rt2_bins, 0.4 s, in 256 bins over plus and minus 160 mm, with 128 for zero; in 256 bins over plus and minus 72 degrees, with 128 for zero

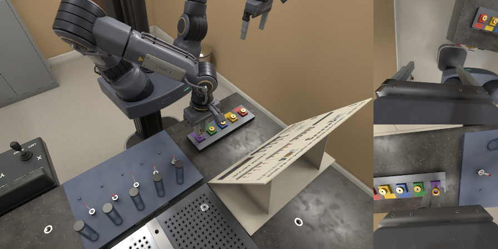R 444 -115 76, 0 0 -100, -12 -99 0, 19. L 311 301 239, 0 0 -100, 0 -100 0, 110. Base. Camera 762 -464 664, -48 43 -77, 67 74 0

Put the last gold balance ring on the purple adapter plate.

0 128 128 110 128 128 128 255 128 128 128 128 128 128 0 128 128 128
